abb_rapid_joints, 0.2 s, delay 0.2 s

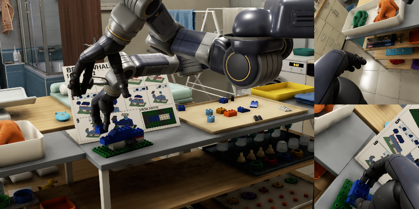R joints -5 77 -78 61 36 -94 90, 599 31 99, 1 0 -100, 88 -48 0, 26, tips 15 26 124, 24 67 125, 6 67 125, -10 43 56, -22 42 51. L joints -24 101 60 115 -74 -112 -83, 400 334 292, 0 0 -100, -100 0 0, 96, tips 15 12 123, 21 -106 124, 4 -106 125, -13 -107 122, -28 -104 102. Torso joints 579. Base. Camera -71 1100 487, 39 -89 -25, -92 -39 -3
T_ROB_R: MoveAbsJ [-4.6,77.5,-78.3,61.1,35.9,-94.4,90.0], vmax, fine, tool0;
T_ROB_R: g_MoveTo 25.9;
T_ROB_R: Set_thumb [15.0,25.9,124.1];
T_ROB_R: Set_index [23.6,66.7,125.1];
T_ROB_R: Set_middle [6.3,66.9,124.7];
T_ROB_R: Set_ring [-10.4,42.5,56.0];
T_ROB_R: Set_little [-21.8,41.6,50.6];
T_ROB_L: MoveAbsJ [-24.4,101.1,59.6,115.1,-74.4,-112.0,-83.0], vmax, fine, tool0;
T_ROB_L: g_MoveTo 96.0;
T_ROB_L: Set_thumb [15.1,12.0,123.1];
T_ROB_L: Set_index [21.1,-105.7,124.2];
T_ROB_L: Set_middle [4.0,-106.2,125.3];
T_ROB_L: Set_ring [-12.5,-106.9,121.5];
T_ROB_L: Set_little [-28.1,-104.4,102.2];
Set_torso [579.0];
Set_base [0.0,0.0,0.0];

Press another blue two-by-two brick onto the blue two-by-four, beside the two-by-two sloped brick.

T_ROB_R: MoveAbsJ [-2.4,74.2,-78.5,63.8,33.2,-91.2,94.3], vmax, fine, tool0;
T_ROB_R: g_MoveTo 10.7;
T_ROB_R: Set_thumb [17.5,50.0,116.0];
T_ROB_R: Set_index [22.0,54.4,121.1];
T_ROB_R: Set_middle [6.1,54.6,120.0];
T_ROB_R: Set_ring [-10.6,42.8,55.9];
T_ROB_R: Set_little [-21.4,41.6,50.5];
Set_base [0.0,-0.1,0.0];
